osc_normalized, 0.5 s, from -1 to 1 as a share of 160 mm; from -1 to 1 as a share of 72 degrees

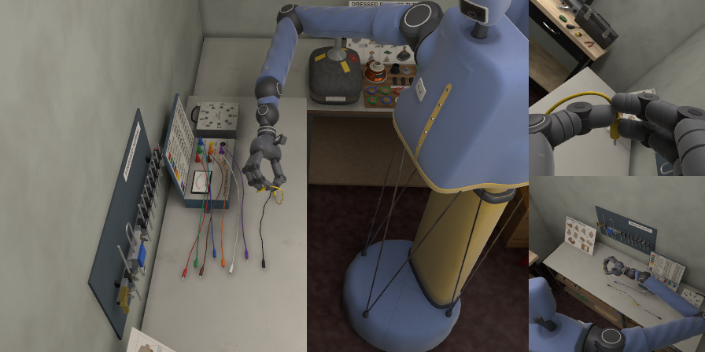R 672 50 1201, 27 94 -23, 77 -7 64, 0, tips 0 -13 158, 15 3 160, -15 12 161. Base. Camera 898 1048 2503, -14 -62 -77, -97 24 -2

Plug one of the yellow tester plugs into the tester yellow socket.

[0.068, 0.088, 0.552, 0.169, 0.137, -0.058, 1.00, 0.000, 0.000, 0.000, 0.000, 0.000, 0.000, 0.000, 0.000, 0.000, 0.000, 0.000, 0.000]
